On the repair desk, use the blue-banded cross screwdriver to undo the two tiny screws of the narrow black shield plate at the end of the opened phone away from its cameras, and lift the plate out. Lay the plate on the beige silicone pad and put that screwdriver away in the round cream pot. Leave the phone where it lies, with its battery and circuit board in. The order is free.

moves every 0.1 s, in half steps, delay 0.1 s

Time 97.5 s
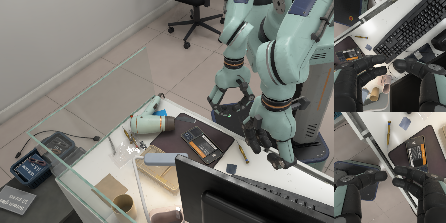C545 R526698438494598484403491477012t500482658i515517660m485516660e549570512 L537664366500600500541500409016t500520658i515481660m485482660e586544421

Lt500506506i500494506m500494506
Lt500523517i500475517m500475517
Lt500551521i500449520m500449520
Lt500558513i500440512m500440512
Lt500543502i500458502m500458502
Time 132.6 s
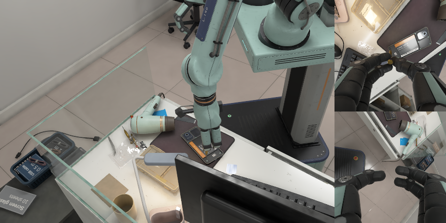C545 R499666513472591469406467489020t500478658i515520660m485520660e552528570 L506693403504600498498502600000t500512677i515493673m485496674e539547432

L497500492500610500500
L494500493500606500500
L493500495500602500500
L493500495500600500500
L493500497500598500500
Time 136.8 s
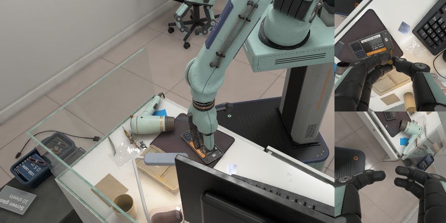C545 R499666513472591469406467489020t500478658i515520660m485520660e552528570 L500697403495600500538502408000t500512677i515493673m485496674e552554415

L507502494498410499500e485494516
L507504494498410499500e485494516
L509504495500410500500e482494517
L510502496500408500500
L510502496500408500500
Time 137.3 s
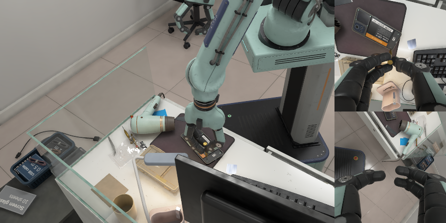C545 R499666513472591469406467489020t500478658i515520660m485520660e552528570 L502697401497600496593502464000t500512677i515493673m485496674e549552420

L509504499500406500500
L510504502500404500500
L512502503500400500500
L511502504501398498500
L510504506501394498500
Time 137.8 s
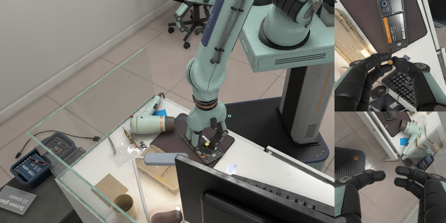C545 R499666513472591469406467489020t500478658i515520660m485520660e552528570 L505696401501600496583502555000t500512677i515493673m485496674e542550426

L509504510500392500500
L508502512498390499500
L506502511501386498500
L502504512501384498500
L499504513500384500500
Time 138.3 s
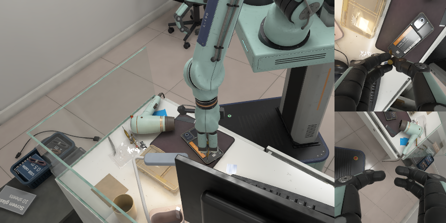C545 R499666513472591469406467490020t500478658i515520660m485520660e552528570 L506697403505600499498501600000t500512677i515493673m485496674e536549432

L498502514500384500500e477502519
L497504512500384500500e477502519
L494504510500384500500e475504520
L490502509501384498500e474504522
L489504506501384498500
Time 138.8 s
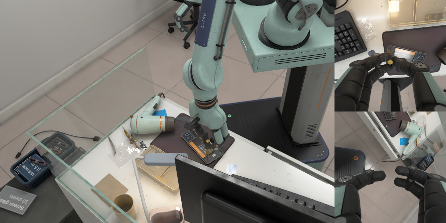C545 R499666513472591469406467490020t500478658i515520660m485520660e552528570 L505696406504600503413501549000t500512677i515493673m485496674e530549437

L488504504500384500500
L488502504500384500500
L489504500500384500500
L488504497500384500500
L490502494500384500500
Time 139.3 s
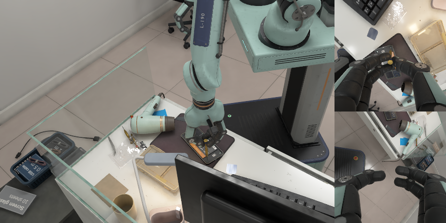C545 R499666513472591469406467489020t500478658i515520660m485520660e552528570 L502697407499600505409502459000t500512677i515493673m485496674e524551443

L491502494500406500500e473510524
L495504496500450500500
L498498499500484500500
L500484500
L500478500
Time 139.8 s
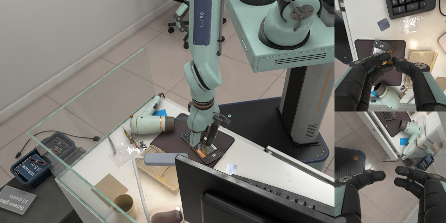C545 R499666512472591469406467489020t500478658i515520660m485520660e552528570 L501696406497600504443502418000t500512677i515493673m485496674e519552448

L500484500
hold
hold
hold
L509498506500548500500
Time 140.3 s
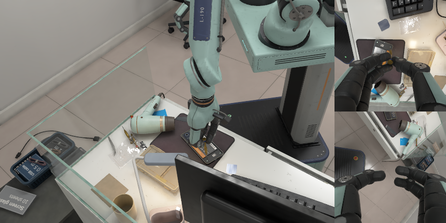C545 R499666512472591469406467489020t500478658i515520660m485520660e552528570 L501693406497600504443502418000t500512677i515493673m485496674e520550450

L517498511502596501500
L522498511502616501500
L520498508502618501500
L519496506503618499500
L519496501503618499500
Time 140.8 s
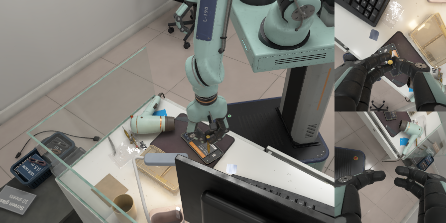C545 R499666513472591468406467489020t500478658i515520660m485520660e552528570 L506693408502600506400502502000t500512677i515493673m485496674e529547442

L518498499503618499500e532494474
L516498498501618498500
L514498497501618498500
L512498496501618498500
L510498496501618498500
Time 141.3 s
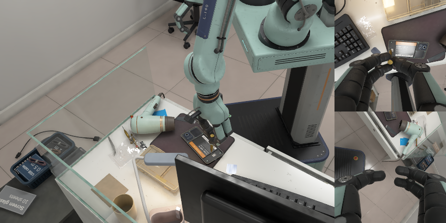C545 R499666513472591468406467489020t500478658i515520660m485520660e552528570 L510692407508600501455503589000t500512677i515493673m485496674e536546437

L508498497501618498500
L505498498501618498500
L503500497499618497500
L503500497498616499500
L502500501498616499500
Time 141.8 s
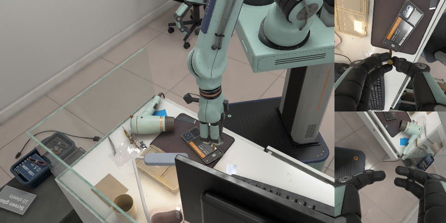C545 R499666513472591469406467489020t500478658i515520660m485520660e552528570 L511692406507600493548503588000t500512677i515493673m485496674e540545435

L501500503498616499500
L499500504498614499500
L500500504498606499500
L500500504498600499500
L502500505500594500500
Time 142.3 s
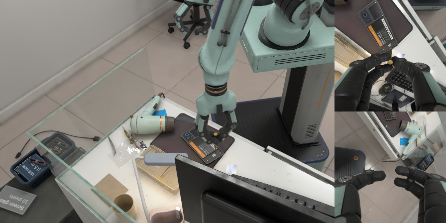C545 R499666513472591469406467489020t500478658i515520660m485520660e552528570 L511692407497599489600503496000t500512677i515493673m485496674e548543431

L501500507500586500500
L502500505499582502500
L503500508499576502500
L504500506499572502500
L502500505499568502500
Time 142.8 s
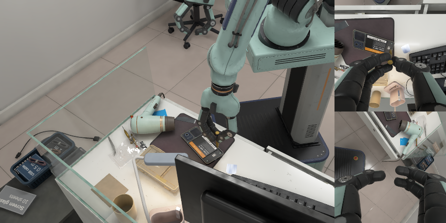C545 R499666513472591468406467489020t500478658i515520660m485520660e552528570 L511692408490599493576503435000t500512677i515493673m485496674e554544427

L502502505500568500500
L503502508500566500500
L504500506502566501500
L504500506501566503500
L504502506501566503500
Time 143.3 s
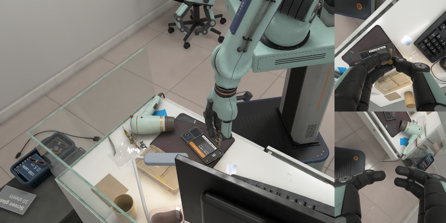C545 R499666513472591468406467489020t500478658i515520660m485520660e552528570 L512693410487599500525504403000t500512677i515493673m485496674e561545422

L504502506500566500500
L504500506500568500500
L506502507502566501500
L505504504502544501500
L502504501
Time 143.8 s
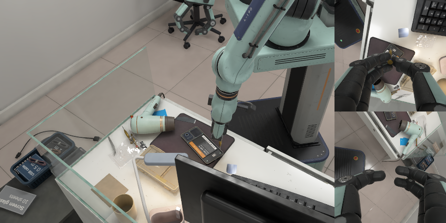C545 R499666512472591469406467489020t500478658i515520660m485520660e552528570 L514693412489599509465504406000t500512677i515493673m485496674e567549416

L499504502
L500504500
L500502500
hold
hold
L498502499
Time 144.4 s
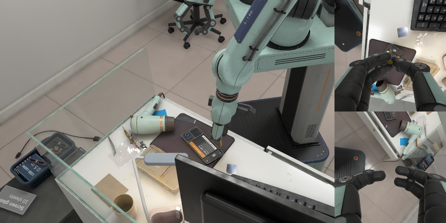C545 R499666513472591469406467489020t500478658i515520660m485520660e552528570 L514694412489599509464504407000t500512677i515493673m485496674e567550416

L497506497
L498508499
L500508500
L500508500
L501510498499496502500
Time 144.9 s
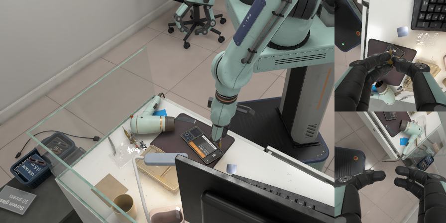C545 R499666513472591469406467489020t500478658i515520660m485520660e552528570 L513696411489599509464504407000t500512677i515493673m485496674e566551414

L501506498499472502500
L503504499500448500500
L501504498500434500500
L501504498500434500500
L501504498500438500500
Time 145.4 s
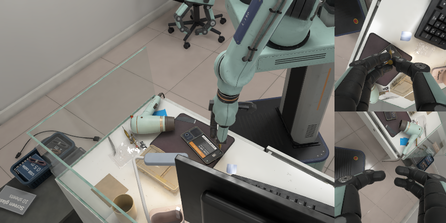C545 R499666513472591469406467490020t500478658i515520660m485520660e552528570 L513696411486599504500504400000t500512677i515493673m485496674e563549417

L501504498500440500500
L501504498500440500500
L503504499501442498500
L503504497501442498500
L501504496500442500500
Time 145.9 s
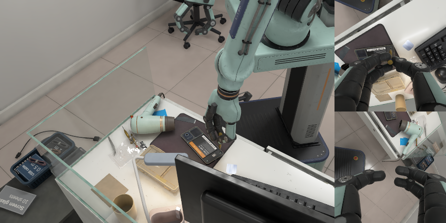C545 R499666513472591469406467489020t500478658i515520660m485520660e552528570 L513696410486599497551504414000t500512677i515493673m485496674e556546424

L501504498498444499500
L503504499498444499500
L503504499500440500500
L503504499500434500500
L503504499500432500500
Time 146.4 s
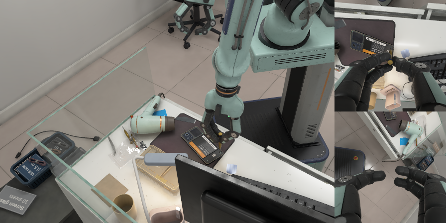C545 R499666513472591469406467489020t500478658i515520660m485520660e552528570 L514696410490599490590504456000t500512677i515493673m485496674e544544434

L503504499499422497500
L504504500499402497500
L504504501500386500500e450506538
L504504501500380500500
L504504501498378499500
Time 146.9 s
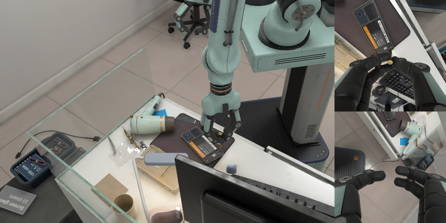C545 R499666513472591469406467490020t500478658i515520660m485520660e552528570 L515696410500599486595504532000t500512677i515493673m485496674e535544442

L503504503499378497500
L502504505500380500500
L502504505500380500500e472516510
L500504504500380500500
L498504506501380498500
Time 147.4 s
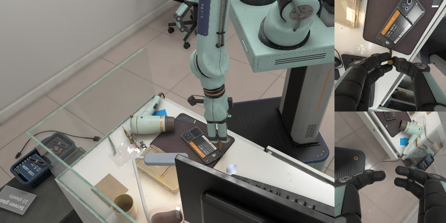C545 R499666513472591469406467489020t500478658i515520660m485520660e552528570 L516696411513599494516504599000t500512677i515493673m485496674e526547448

L498504506501380498500
L496504505500380500500
L497504503500378500500
L495504502500378500500
L495504502500380500500
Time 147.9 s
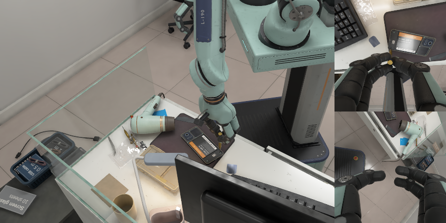C545 R499666513472591468406467489020t500478658i515520660m485520660e552528570 L516696412512599509420504560000t500512677i515493673m485496674e520551450

L494504500500380500500
L496504499500380500500
L496504499500380500500
L496504499499380502500
L497504497499380502500
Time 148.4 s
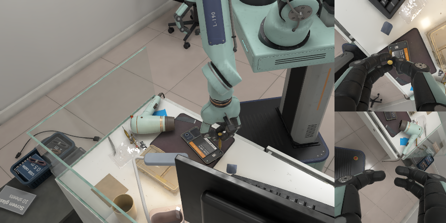C545 R499666513472591469406467489020t500478658i515520660m485520660e552528570 L514696412498599514409504458000t500512677i515493673m485496674e514554453

L497504497500378500500
L498504495502378501500
L499504497500406500500
L501504498500452500500
L498496499
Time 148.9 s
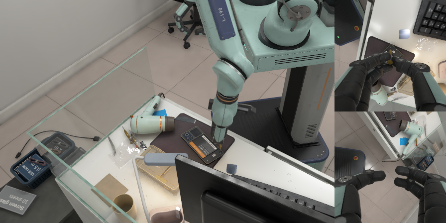C545 R499666513472591469406467489020t500478658i515520660m485520660e552528570 L513696411487599506483504402000t500512677i515493673m485496674e507559461

L500482500
L499478502500526500500
L500486504500572500500
L501496503500606500500
L501500503500616500500
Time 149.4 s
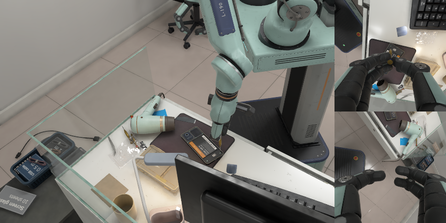C545 R499666513472591469406467489020t500478658i515520660m485520660e552528570 L513693412491599511443504418000t500512677i515493673m485496674e512554458

L503500503500618500500
L502498505500620500500
L504498501500618500500
L504500501500618500500
L504500501500618500500
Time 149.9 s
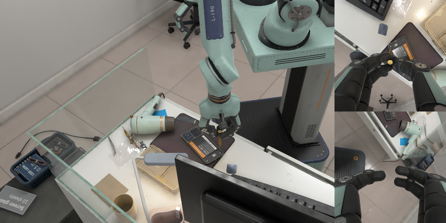C545 R499666512472591469406467489020t500478658i515520660m485520660e552528570 L514693412504599513400504501000t500512677i515493673m485496674e518551453

L504500500500618500500
L505500498500618500500
L505500498501618498500
L503500499500618500500
L503500499500618500500
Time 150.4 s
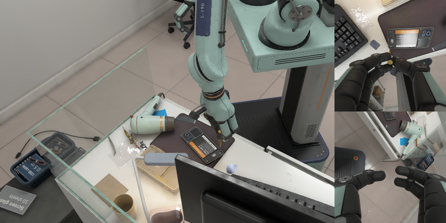C545 R499666513472591469406467489020t500478658i515520660m485520660e552528570 L516693412514599502464503593000t500512677i515493673m485496674e525547450

L501498496500616500500
L501498496500616500500
L500500496500618500500
L500500496500618500500
L498500495500618500500
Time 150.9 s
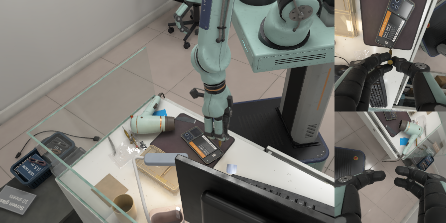C545 R499666513472591469406467489020t500478658i515520660m485520660e552528570 L516693410508599489565503576000t500512677i515493673m485496674e532543447

L497500497500618500500
L496500499500614500500
L496498499499610502500
L496498499499602502500
L498500499500584500500
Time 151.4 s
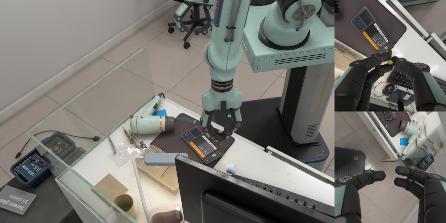C545 R499666513472591468406467489020t500478658i515520660m485520660e552528570 L514693409495599487600504492000t500512677i515493673m485496674e541541441

L498500499500570500500
L497500501500564500500
L497500501500562500500
L497498501502558501500
L499498502502558501500
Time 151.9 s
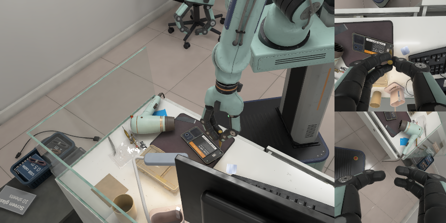C545 R499666513472591468406467489020t500478658i515520660m485520660e552528570 L514693410488599492572504431000t500512677i515493673m485496674e553542430

L499500502500558500500
L499500502500558500500
L499500504500560500500
L499500502502562501500
L499500502502562501500
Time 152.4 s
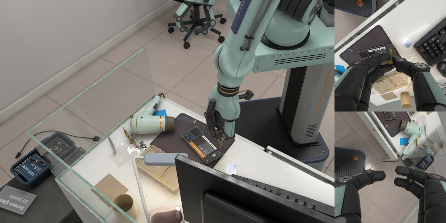C545 R499666513472591468406467489020t500478658i515520660m485520660e552528570 L513693410486599500526503403000t500512677i515493673m485496674e561545423

L499500504500564500500
L499500504500566500500
L499500504500568500500
L499502502502560501500
L499502502502536501500
